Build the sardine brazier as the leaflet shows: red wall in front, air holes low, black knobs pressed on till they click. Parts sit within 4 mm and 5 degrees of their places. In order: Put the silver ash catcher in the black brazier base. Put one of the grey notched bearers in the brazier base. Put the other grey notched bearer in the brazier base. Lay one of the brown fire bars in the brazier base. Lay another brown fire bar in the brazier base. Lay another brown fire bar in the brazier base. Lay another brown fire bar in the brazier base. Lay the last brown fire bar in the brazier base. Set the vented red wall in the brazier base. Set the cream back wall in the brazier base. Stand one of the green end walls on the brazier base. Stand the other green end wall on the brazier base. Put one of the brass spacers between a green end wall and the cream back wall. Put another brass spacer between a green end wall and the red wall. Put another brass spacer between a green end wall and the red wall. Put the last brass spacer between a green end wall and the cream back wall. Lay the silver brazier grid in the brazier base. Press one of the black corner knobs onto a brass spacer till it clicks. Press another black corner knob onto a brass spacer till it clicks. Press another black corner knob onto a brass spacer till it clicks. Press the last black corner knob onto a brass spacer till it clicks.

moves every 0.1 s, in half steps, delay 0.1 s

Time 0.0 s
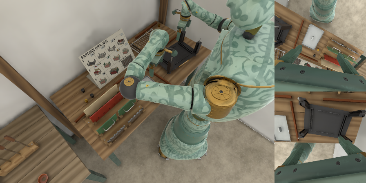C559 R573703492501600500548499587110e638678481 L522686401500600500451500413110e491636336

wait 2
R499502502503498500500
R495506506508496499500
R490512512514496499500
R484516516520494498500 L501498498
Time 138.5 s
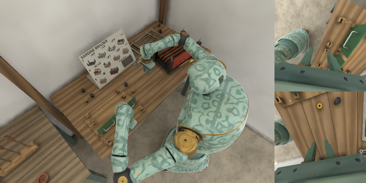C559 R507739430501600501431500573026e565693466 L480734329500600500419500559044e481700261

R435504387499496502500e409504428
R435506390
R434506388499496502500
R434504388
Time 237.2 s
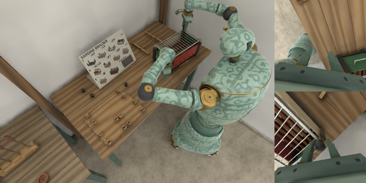C559 R594733550501600500485500599040e659680518 L539733419500600500485500599050e507676355

R501454498
R497446497501502498510
R477446481500508500500
R455454463500514500500
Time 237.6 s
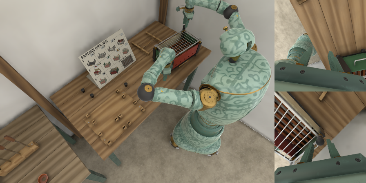C559 R594725550501600500486500599040e658677517 L539733419500600500485500599050e507676355

R444476454500516500500
R448496457500514500500
R466506472500508500500
hold
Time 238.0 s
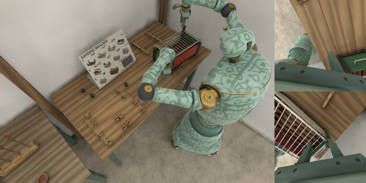C559 R584719542501600500496500600050e651673515 L539733419500600500485500599050e507676355

hold
hold
B500500501
B502502503
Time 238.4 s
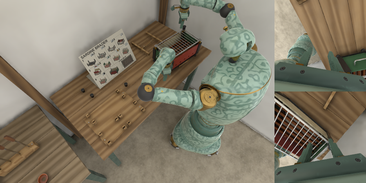C559 R582720540501600500497500600050e649673515 L539733419500600500485500599050e507676355

B504504506
B506507510
B508509514
B510512517
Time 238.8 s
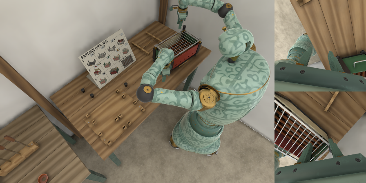C559 R578720539500600500495500600050e645673515 L536733417500600500483500599050e506676353

B511514519
B513516522
B515517526
B516519529
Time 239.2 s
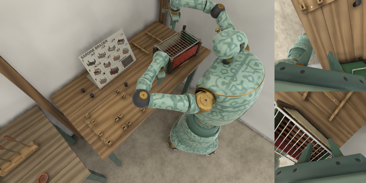C559 R562720535500600500490500599050e631673514 L527733411500600500478500597050e500676345

B517521531
B519523533
B520525535
B521526538
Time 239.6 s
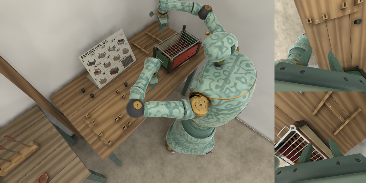C559 R535720524500600500480500598050e601673509 L513732397500600500468500595050e491676326

B522527539
B523528540
B523529541
B524529542
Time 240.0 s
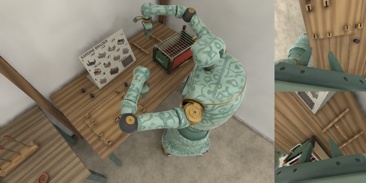C559 R508720511500600501470500595050e580673504 L499733382500600500459500591050e485676312

B524530543
B524530543
B524530543
B524530543
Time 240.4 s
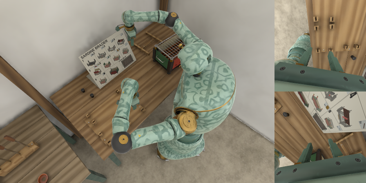C559 R474720488500600501457500590050e542673490 L482733360500600500446500584050e479676286

B524530543
B523528541
B523527540
B522527538
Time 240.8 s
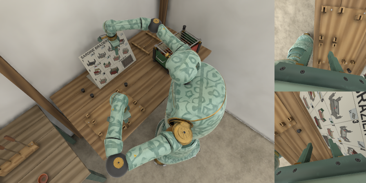C559 R450720467500600501448500585050e521673478 L472733340500600500438500578050e476676269

B521526537
B519524535
B518522533
B517521531
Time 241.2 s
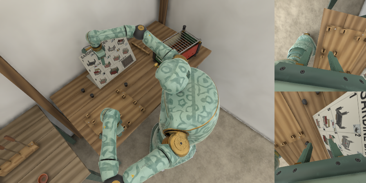C559 R428720444500600501439500579050e498673463 L464733320500600500430500571050e476676250

B516520528
B515518525
B513515522
B511513520
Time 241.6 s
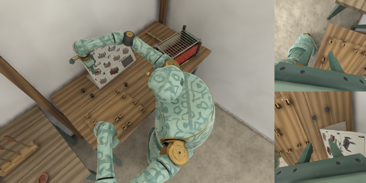C559 R413720425500600501432500574050e481673449 L459733304500600500424500565050e477676235

B509511516
B508509513
B506506509
B503504506
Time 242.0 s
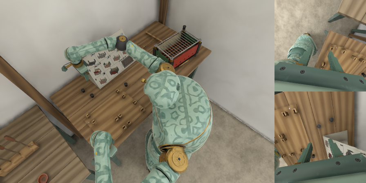C559 R405720412500600501429500570050e470673439 L457733294500600500421500561050e478676226

hold
hold
hold
hold
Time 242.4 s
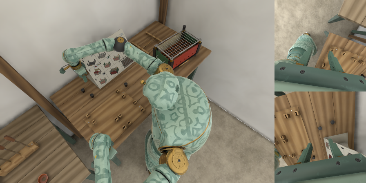C559 R404719410500600501428500570050e470673439 L457733293500600500420500560050e478676225

hold
hold
hold
R503526497
R504558495
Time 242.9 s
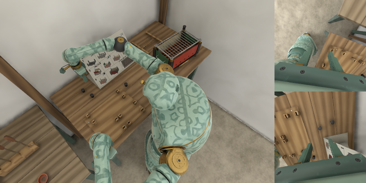C559 R404720411500600501428500570050e470673439 L457733293500600500420500560050e478676225

R504592498
R503608500
R501620498
R501618498
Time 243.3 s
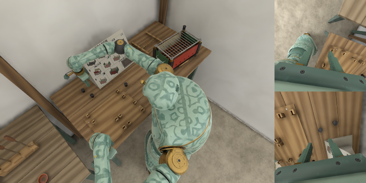C559 R404736410500600501428500570050e469681441 L457733293500600500420500560050e478676225

R500598500499498502500
R502574501
R502542501499500502500
hold
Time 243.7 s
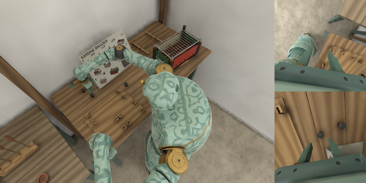C559 R404758410500600500428500569050e468692442 L457733293500600500420500560050e478676225

hold
hold
hold
R499524502
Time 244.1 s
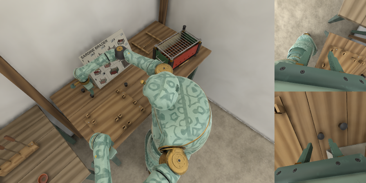C559 R404760410500600500428500569050e468693442 L457733293500600500420500560050e478676225

R496550502e495520491
R496566502
R497564500
R501554498
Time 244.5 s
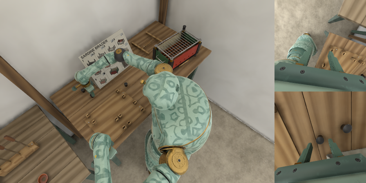C559 R404772410500600500428500569050e467699439 L457733293500600500420500560050e478676225

R500538500
R500520500
hold
R501498498500500500500
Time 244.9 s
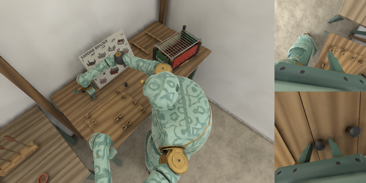C559 R403777410500600500428500569050e467702439 L457733293500600500420500560050e478676225

hold
R500498500500500500460
R500498500500500500460
R502498501500500500461
hold
